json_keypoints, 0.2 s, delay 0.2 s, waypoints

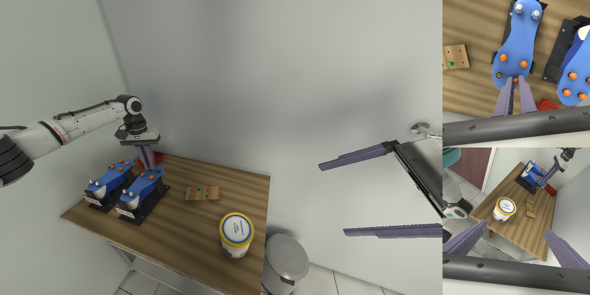R 424 -170 271, 8 78 -62, 91 20 36, 128. L 556 427 122, 0 0 -100, -33 94 0, 12. Base. Camera 156 21 537, 81 20 -55, 24 -97 0
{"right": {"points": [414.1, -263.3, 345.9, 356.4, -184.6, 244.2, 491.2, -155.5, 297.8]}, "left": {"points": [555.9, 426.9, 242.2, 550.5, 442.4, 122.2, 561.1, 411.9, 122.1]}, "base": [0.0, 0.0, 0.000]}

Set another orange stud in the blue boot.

{"right": {"points": [414.0, -262.9, 346.2, 356.3, -184.2, 244.5, 491.1, -155.1, 298.2]}, "left": {"points": [555.5, 426.3, 242.4, 563.3, 438.7, 122.4, 548.0, 414.4, 122.4]}, "base": [0.4, 0.0, 0.000]}
